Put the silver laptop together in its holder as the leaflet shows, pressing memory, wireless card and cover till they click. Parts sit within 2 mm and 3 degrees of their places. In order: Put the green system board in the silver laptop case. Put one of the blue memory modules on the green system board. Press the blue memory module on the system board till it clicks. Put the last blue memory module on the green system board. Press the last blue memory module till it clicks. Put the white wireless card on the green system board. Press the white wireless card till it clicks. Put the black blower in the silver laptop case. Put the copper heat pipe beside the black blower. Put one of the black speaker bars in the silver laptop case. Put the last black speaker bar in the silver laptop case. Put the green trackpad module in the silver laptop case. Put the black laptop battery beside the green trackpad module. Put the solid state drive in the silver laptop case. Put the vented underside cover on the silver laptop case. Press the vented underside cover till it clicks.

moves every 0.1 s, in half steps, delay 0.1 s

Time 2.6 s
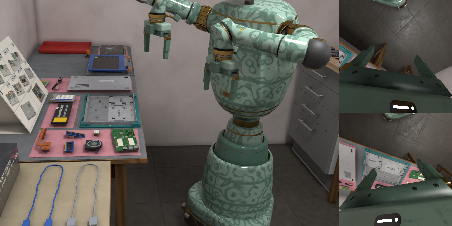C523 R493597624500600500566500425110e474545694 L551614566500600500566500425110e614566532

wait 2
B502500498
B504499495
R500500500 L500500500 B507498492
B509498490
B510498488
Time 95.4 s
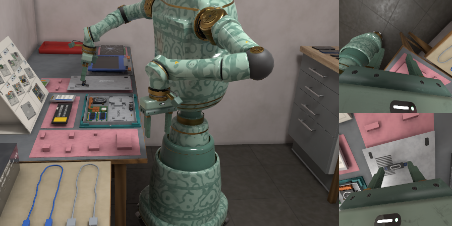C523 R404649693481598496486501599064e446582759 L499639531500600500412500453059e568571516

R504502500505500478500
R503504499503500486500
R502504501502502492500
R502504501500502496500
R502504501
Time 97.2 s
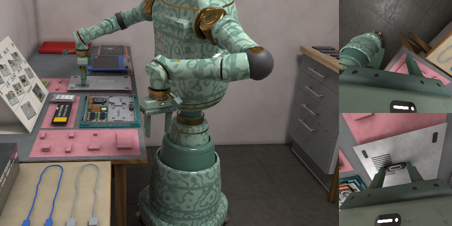C523 R404654692500600499485501599058e443589754 L499639531500600500412500453059e568571516

R500500500500500500489
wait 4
R502500501500500500497
hold
hold
R500498500
R501490498
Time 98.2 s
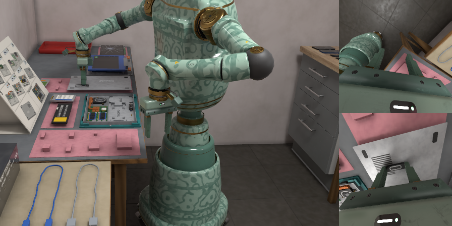C523 R404654692500600499485501599049e443589754 L499639531500600500412500453059e568571516

R502478496
R511466483
R526462464
R541472443
R554486427e482540461
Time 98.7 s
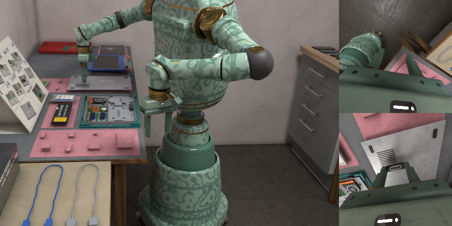C523 R407648688500600499485501599049e442588753 L499639531500600500412500453059e568571516

R561496419
R563500415
R563500414
R563500414
R563498414
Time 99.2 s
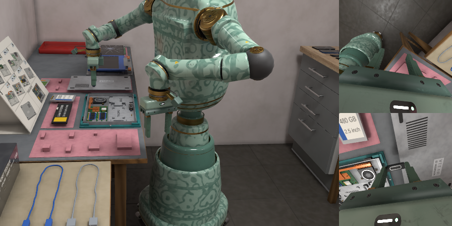C523 R423646667500600499485501599049e436599739 L499639531500600500412500453059e568571516

R563498414
R564500412498502499500e481530407
R563500414e486526402
R563498414e490518400
R563498414e493512397
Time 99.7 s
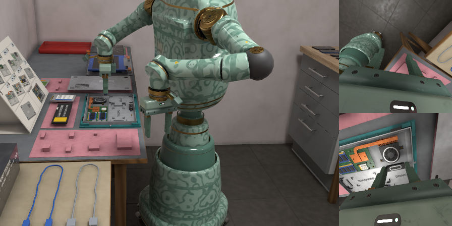C523 R440646643500600499486501599049e429607714 L499639531500600500412500453059e568571516

R565500415e500510396
R564500416e508508398
R563498414e517504398
R563498414e525502400
R562500417e533504407
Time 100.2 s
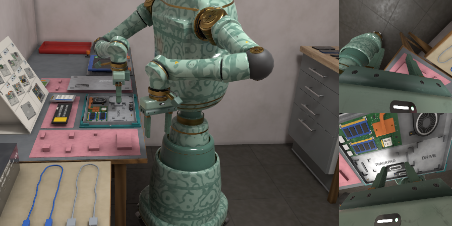C523 R458646620500600500486500599049e430609685 L498639531500600500412500453059e568571516

R556504423e538508418
R546514438
R530526459
R517528480
R508520493
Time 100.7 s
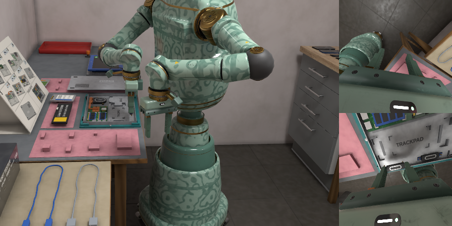C523 R471649602500600500486500599049e440611665 L499639531500600500412500453059e568571516

R501510498
R500504500
hold
hold
hold
hold
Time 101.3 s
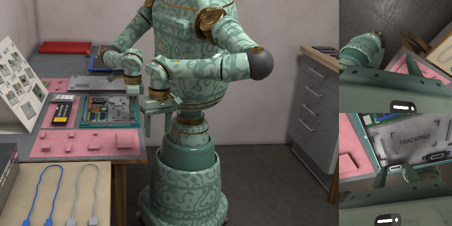C523 R472652601500600499486501599049e442613665 L499639531500600500412500453059e568571516

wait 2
R500506500
R500512500
R500512500
R502510501
R499508502
R499506502
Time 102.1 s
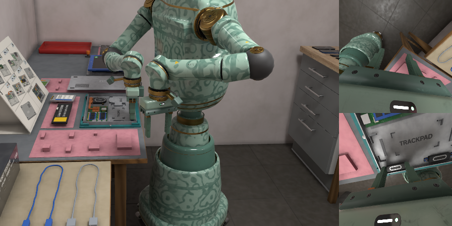C523 R472655600500600499486501599049e443614666 L499639531500600500412500453059e568571516

hold
hold
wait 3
R502500501500500500505
hold
hold
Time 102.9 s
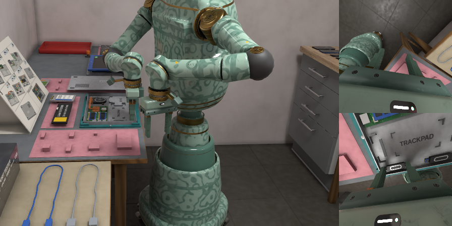C523 R472656600500600499486501599054e443615666 L499639531500600500412500453059e568571516

R500500500
R499492502
R497478501498502499500
R485464510498506499500e478482504
R469454524500514500500e462472516
R447460540500522500506e452470536
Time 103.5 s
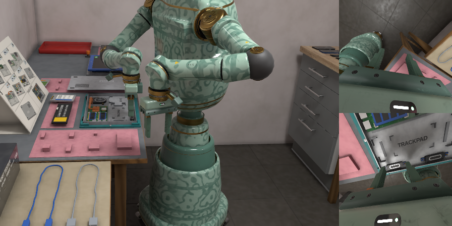C523 R470650602501600499489502599054e441613667 L499639531500600500412500453059e568571516

R431480554500528500500e454480562
R420494562501532498500e462488577
R416498564501534498500e468490583
R415500566502534501500e474490584
R418500565502534501500e480490582
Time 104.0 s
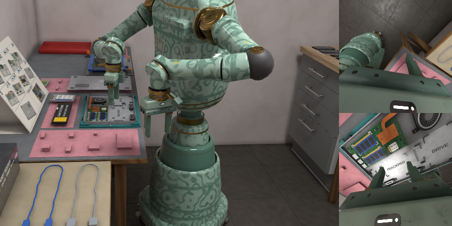C523 R450646617501600498517502598060e430608684 L499639531500600500412500453059e568571516

R417500567502534501500e485488580
R415502566502534501500
R416500564500534500500
R416500564500534500500
R417500567501534503500
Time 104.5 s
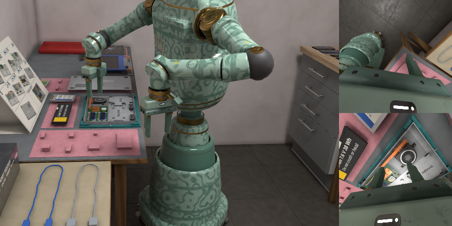C523 R427646635501600498548501588060e426604706 L499639531500600500412500453059e568571516

R417500567501532503500e506486557
R417500567500534500500e507488551
R418500565500534500500e505486546
R416500564502534501500e503484538
R416498564502534501500e504482531
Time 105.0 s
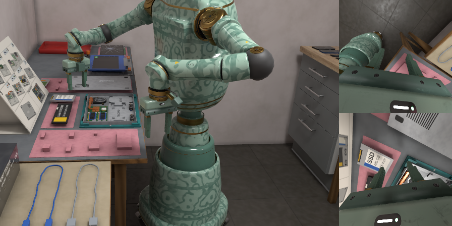C523 R404646653500600498573501568060e427600721 L499639531500600500412500453059e568571516

R416498564501534503500e502484526
R418498565499534502500e500486521
R418500565500534500500
R418498565502534501500
R418498565501534503500
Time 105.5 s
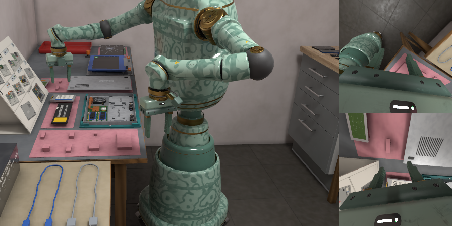C523 R379646672500600499592501538060e427595727 L499639531500600500412500453059e568571516

R418500565501534503500
R420502562499532502500
R425506558499530502500
R442514546502524501500
R462526530502516501500
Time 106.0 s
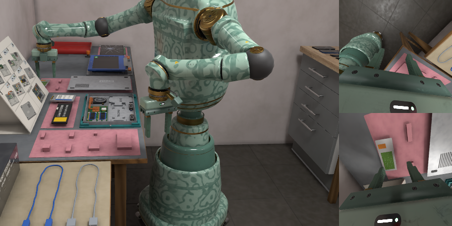C523 R359647687499600498599501512060e424593724 L499639531500600500412500453059e568571516

R479528514501508503500
R490518506
R497508501
hold
hold
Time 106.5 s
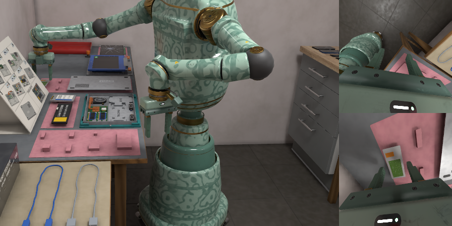C523 R355652690498600499600502507060e423593719 L499639531500600500412500453059e568571516

R502500501
R502500501
hold
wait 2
R500508500501502498494
R500518500
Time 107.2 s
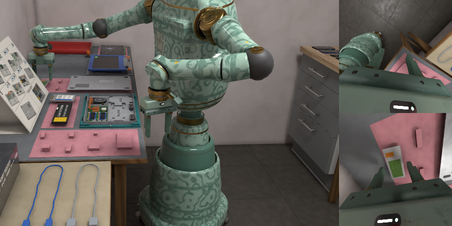C523 R355653690498600499600502507060e423593720 L499639531500600500412500453059e568571516

R501520498498500499500
R501516498
R500508500
hold
hold
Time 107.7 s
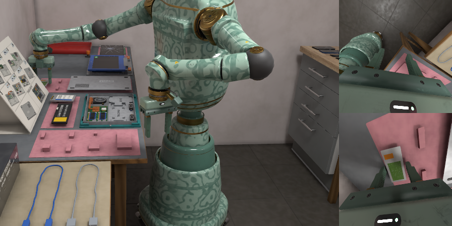C523 R355657690499600499600501506054e423594717 L499639531500600500412500453059e568571516

R502500501500500500489
hold
hold
hold
R500498500500500500497
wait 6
R503482499
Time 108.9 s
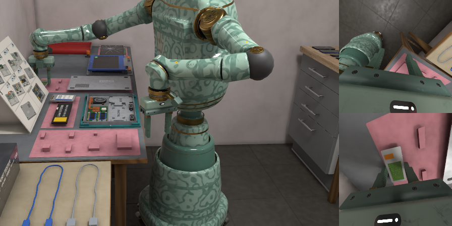C523 R355657690499600499600501506045e423594717 L499639531500600500412500453059e568571516

R507466495
R523452483
R542448468
R565464453500498500500
R581486441
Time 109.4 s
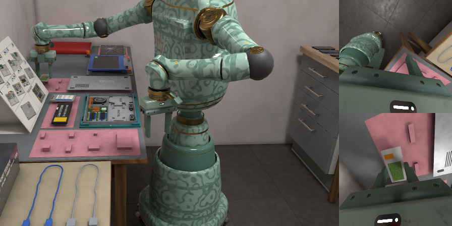C523 R360648686499600499600501506045e424593723 L498639531500600500412500453059e568571516

R586498435501498498500
R587500433
R590500432499498497500
R589500434
R590500432498498499500
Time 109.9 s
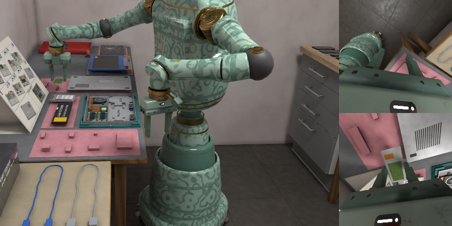C523 R383646669499600499600501508045e427595728 L499639531500600500412500453059e568571516

R590500432
R590500432499498497500
R588500431499498497500
R587500433e495518454
R587498433500498500500e495520450
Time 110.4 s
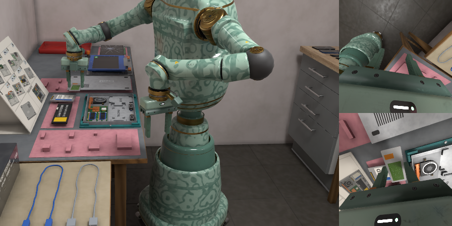C523 R407646651500600499600500510045e426598722 L499639531500600500412500453059e568571516

R589498434500496500500
R587498433
R586498435499498497500
R588500436
R589500434498498499500e508514421
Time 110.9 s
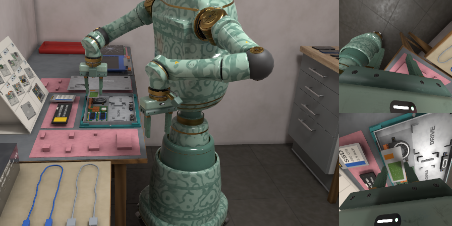C523 R430646633500600499599500512045e424602705 L499639531500600500412500453059e568571516

R586500435498498499500e512514418
R583504437e517514421
R574512444e522516428
R552526462500498500500
R532534478
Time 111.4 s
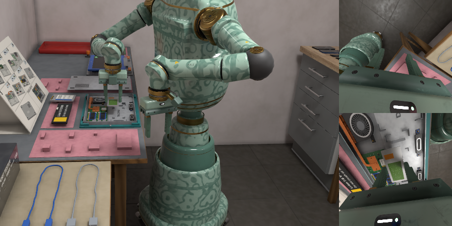C523 R453648616500600499599500513045e427605684 L499639531500600500412500453059e568571516

R516528490
R506516497
hold
hold
R499500502
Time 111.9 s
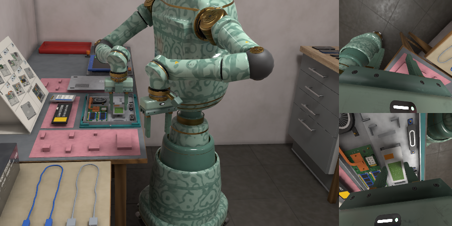C523 R457653613500600499599500513045e431609680 L499639531500600500412500453059e568571516

hold
hold
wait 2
R499506502
R499514502
R501516503
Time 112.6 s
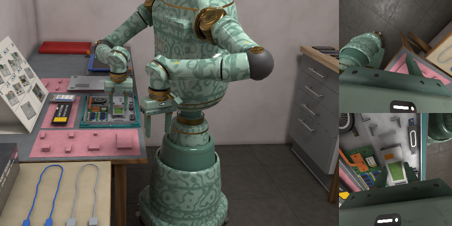C523 R457655613500600499599500514045e432610681 L499639531500600500412500453059e568571516

R501512503
R500510500
R500508500
hold
hold
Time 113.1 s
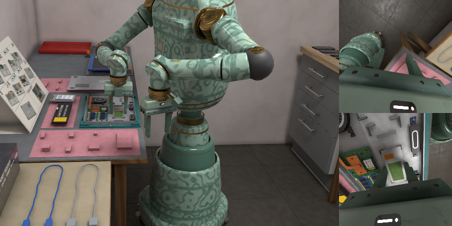C523 R457658613500600499599500513045e433612682 L499639531500600500412500453059e568571516

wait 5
R501502503
hold
hold
R500500500
hold
hold
hold
R500500500500500500505
hold
hold
hold
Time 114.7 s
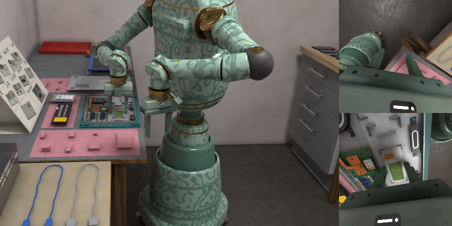C523 R457658613500600499599500513050e433612682 L499639531500600500412500453059e568571516

R500494500
R499480502
R488464501
R467448494
R442448490500500500522
R415468485e483476502
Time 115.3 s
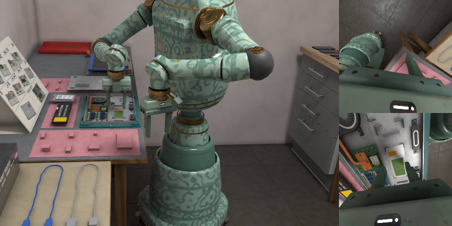C523 R454651613500600499599500514050e429606681 L499639531500600500412500453059e568571516

R401488482e492490503
R397498482e497494496
R392500482500500500500e498492490
R392502482e499490481
R397502482e501488473
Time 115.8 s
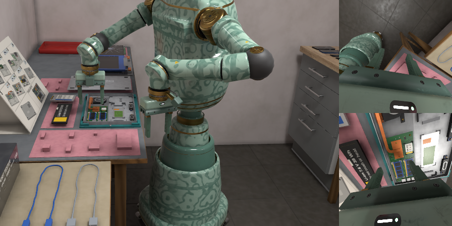C523 R425646607501600500599499514072e426601679 L499639531500600500412500453059e568571516

R401504482
R417512486
R444524491501500503500
R464530495
R484522496
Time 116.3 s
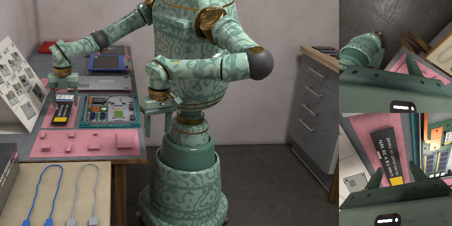C523 R404649604502600500599499514072e427599672 L499639531500600500412500453059e568571516

R494512499
hold
hold
hold
hold
hold
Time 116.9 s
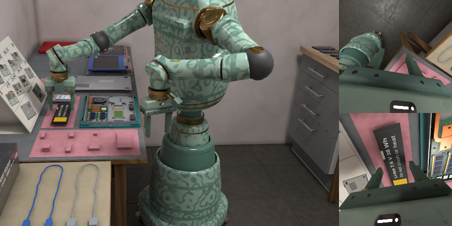C523 R401652603500600500599500513072e428599671 L499639531500600500412500453059e568571516

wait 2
R502508496498500499494
R503514495
R505516496
R503516499
hold
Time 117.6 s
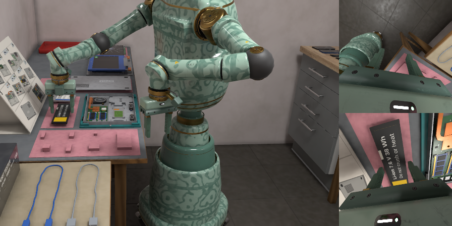C523 R402655602501600499599499514066e429600670 L499639531500600500412500453059e568571516

hold
hold
R500500500500500500489
hold
hold
hold
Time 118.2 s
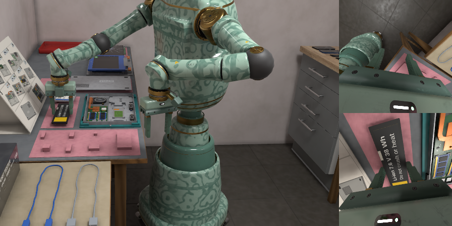C523 R402656602501600499599499513057e429600670 L499639531500600500412500453059e568571516

hold
R499498502500500500496
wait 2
R502498501
hold
R502490501
R504476500
R519460503
R540450510
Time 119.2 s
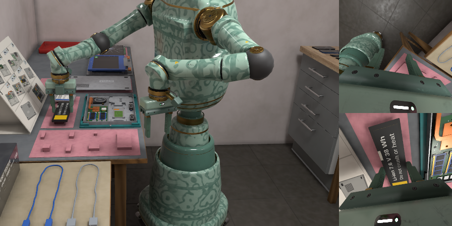C523 R403653602501600499599499513057e429600671 L498639531500600500412500453059e568571516

R567458515
R590478518
R602494520
R606498522
R608498523501498498500
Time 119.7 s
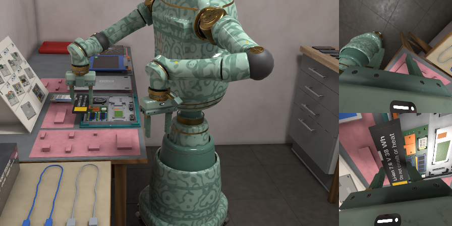C523 R427646607500600499599500513057e427602680 L499639531500600500412500453059e568571516

R610500522
R607504520e508514502
R600508521e513520498
R581518518
R555530511
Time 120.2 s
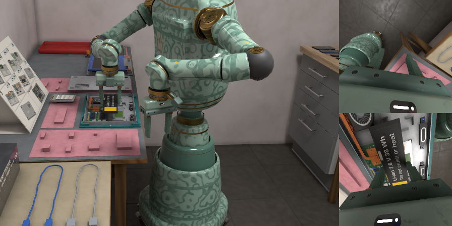C523 R451648613501600499599500514057e428605681 L499639531500600500412500453059e568571516

R529530506
R514520503
R506510501
hold
hold
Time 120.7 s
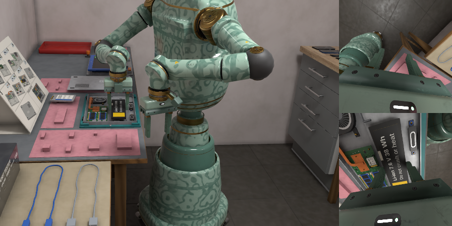C523 R457654614501600500599499514057e432610681 L499639531500600500412500453059e568571516

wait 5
R500502500
R500508500
R500510500
R500508500
R502506501
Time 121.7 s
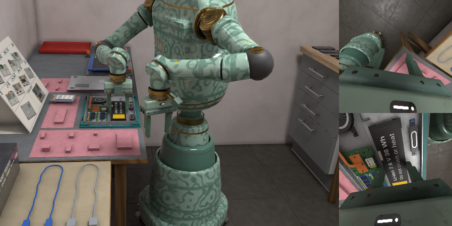C523 R457656613501600499599499514057e432611682 L499639531500600500412500453059e568571516

R502504501
hold
R500500500
hold
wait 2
R502500501498500499510
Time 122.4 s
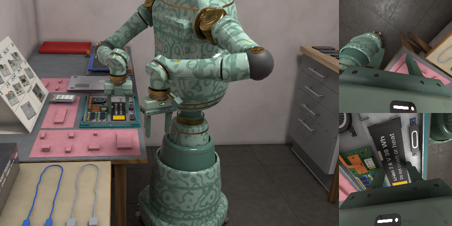C523 R457657613501600499599499514057e433611682 L499639531500600500412500453059e568571516

R502500501498500499505
hold
hold
R499492502
R499478502500498500500
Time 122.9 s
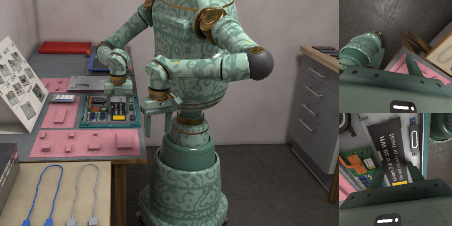C523 R457657613502600499599499514062e433612682 L499639531500600500412500453059e568571516

R491462504500492500500
R477448508500486500500
R464456517500478500522e476474515
R454478523502470501500e488492527
R448494525502466501500
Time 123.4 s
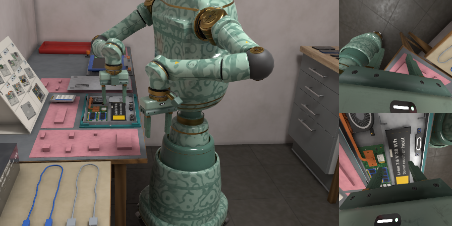C523 R451647616501600499596499528082e428605684 L499639531500600500412500453059e568571516

R447498524500464500500
R446500526500464500500
R446500526500464500500
R446500526500464500500
R446500526499464502500e503506529
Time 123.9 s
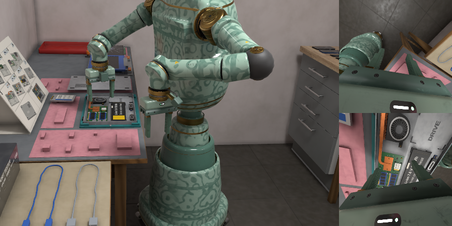C523 R436646623502600499581499558084e426606693 L499639531500600500412500453059e568571516

R446500526499464502500e505508525
R448500527502464501500e503504524
R446500526502464501500
R446500526499464502500
R448500527499464502500
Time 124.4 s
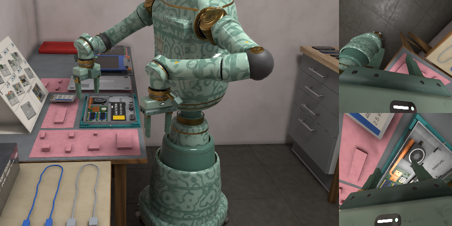C523 R421646630501600500557499582084e427607700 L499639531500600500412500453059e568571516

R448500527500464500500
R447500524500464500500
R447498524500464500500
R448498525499464502500
R446498526499464502500e504506505
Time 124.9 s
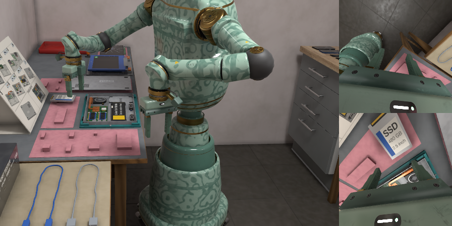C523 R407646636502600499526500596084e427606704 L499639531500600500412500453059e568571516

R448500525500466500500
R452504522500468500500
R460512520501472503500
R472524515501480503500
R485526508500490500500
